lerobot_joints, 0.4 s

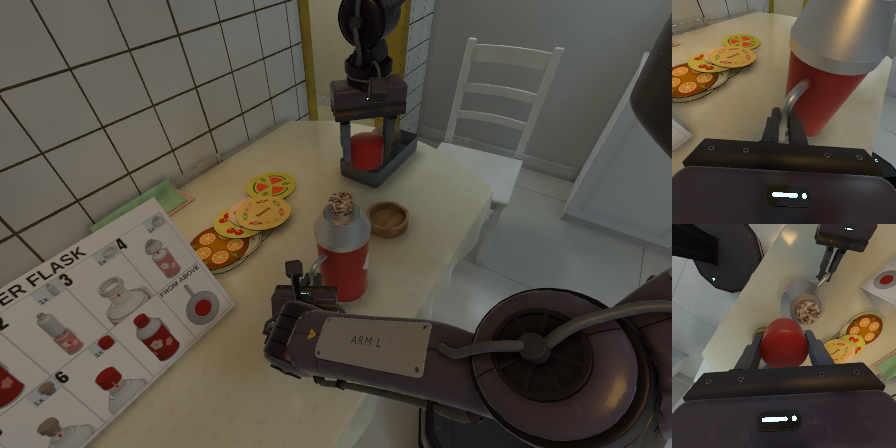R joints 112 24 -119 100 -68 16 -128, 481 -98 365, 0 0 -100, 93 37 0, 59. L joints 49 18 -83 37 -31 41 -155, 570 17 127, 13 -87 -47, -99 -14 0, 11. Torso joints 909. Base. Camera 415 413 689, 17 -70 -70, -98 -20 -4
{"right_j1.pos": 111.9, "right_j2.pos": 24.4, "right_j3.pos": -118.5, "right_j4.pos": 99.9, "right_j5.pos": -67.8, "right_j6.pos": 16.2, "right_j7.pos": -127.9, "right_grip.pos": 53, "left_j1.pos": 49.2, "left_j2.pos": 17.5, "left_j3.pos": -83.0, "left_j4.pos": 36.7, "left_j5.pos": -30.9, "left_j6.pos": 41.1, "left_j7.pos": -155.0, "left_grip.pos": 10, "t1.pos": 908.8, "forward.pos": 0.0, "left.pos": 0.0, "turn_left.pos": 0.0}

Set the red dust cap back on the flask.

{"right_j1.pos": 105.4, "right_j2.pos": 14.3, "right_j3.pos": -123.7, "right_j4.pos": 85.4, "right_j5.pos": -60.9, "right_j6.pos": 16.7, "right_j7.pos": -147.9, "right_grip.pos": 45, "left_j1.pos": 49.0, "left_j2.pos": 17.9, "left_j3.pos": -82.7, "left_j4.pos": 37.4, "left_j5.pos": -30.8, "left_j6.pos": 40.8, "left_j7.pos": -155.2, "left_grip.pos": 0, "t1.pos": 908.9, "forward.pos": 0.0, "left.pos": 0.0, "turn_left.pos": 0.0}
